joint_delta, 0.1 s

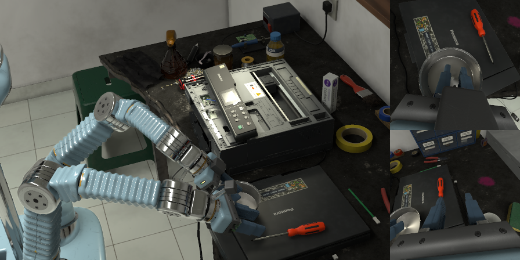R joints -73 20 -98 88 35 38 137, 604 -356 196, 82 0 -57, 1 -100 0, 42. L joints -15 50 57 72 -81 68 51, 601 -157 108, 64 -26 -72, -37 -93 0, 20. Torso joints 255. Camera 339 -1365 1298, 11 78 -62, 98 -19 -7

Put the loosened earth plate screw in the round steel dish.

L505461517493526520475500
